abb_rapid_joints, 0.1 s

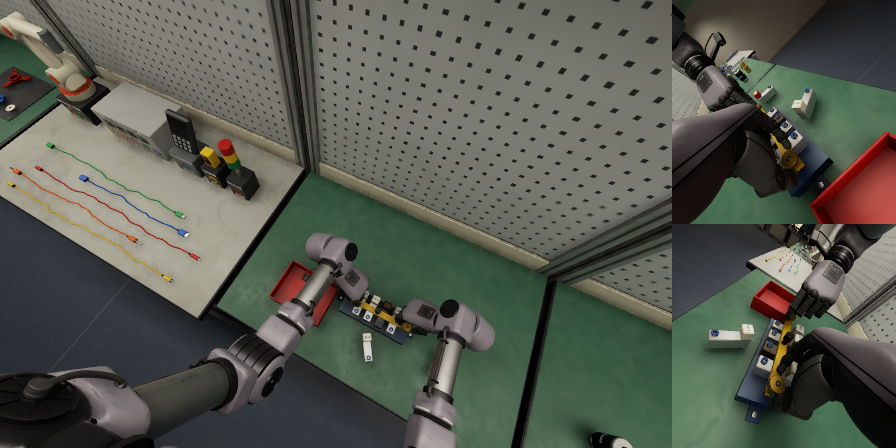R joints 10 -9 73 28 -81 -82, 416 -99 909, -8 0 -100, 16 99 -2, 17, tips 15 24 125, 22 68 126, 5 43 74, -11 40 66, -27 38 59. L joints 13 -10 68 28 -87 -103, 414 88 908, 2 -1 -100, 21 98 -1, 17, tips 15 -24 124, 22 -69 125, 5 -43 74, -11 -40 66, -27 -38 59. Torso joints 714. Base. Camera 215 29 1806, 39 21 -90, 47 -88 0
T_ROB_R: MoveAbsJ [10.2,-8.6,72.9,28.1,-81.3,-82.1], vmax, fine, tool0;
T_ROB_R: g_MoveTo 17.0;
T_ROB_R: Set_thumb [15.3,23.8,124.7];
T_ROB_R: Set_index [22.4,68.4,125.5];
T_ROB_R: Set_middle [5.0,43.3,74.0];
T_ROB_R: Set_ring [-11.3,39.7,65.6];
T_ROB_R: Set_little [-27.1,37.8,59.4];
T_ROB_L: MoveAbsJ [13.5,-9.9,67.9,27.6,-87.4,-102.5], vmax, fine, tool0;
T_ROB_L: g_MoveTo 17.1;
T_ROB_L: Set_thumb [15.0,-24.1,123.9];
T_ROB_L: Set_index [22.4,-68.9,125.4];
T_ROB_L: Set_middle [5.0,-43.3,74.1];
T_ROB_L: Set_ring [-11.3,-40.1,66.1];
T_ROB_L: Set_little [-27.0,-37.5,59.1];
Set_torso [713.8];
Set_base [0.0,0.0,0.0];

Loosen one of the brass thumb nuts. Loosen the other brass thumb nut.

T_ROB_R: MoveAbsJ [5.1,-8.3,78.7,26.8,-72.1,-55.7], vmax, fine, tool0;
T_ROB_R: g_MoveTo 13.2;
T_ROB_R: Set_thumb [15.3,27.8,124.7];
T_ROB_R: Set_index [22.4,65.4,125.5];
T_ROB_R: Set_middle [5.0,43.4,73.6];
T_ROB_R: Set_ring [-11.3,39.7,65.4];
T_ROB_L: MoveAbsJ [19.9,-9.9,57.6,26.8,-95.5,-129.3], vmax, fine, tool0;
T_ROB_L: g_MoveTo 15.6;
T_ROB_L: Set_thumb [15.0,-26.0,123.9];
T_ROB_L: Set_index [22.3,-66.9,125.4];
T_ROB_L: Set_middle [5.0,-43.3,74.2];
T_ROB_L: Set_ring [-11.4,-39.9,65.8];
T_ROB_L: Set_little [-27.1,-37.5,58.9];
Set_base [0.0,0.2,0.0];
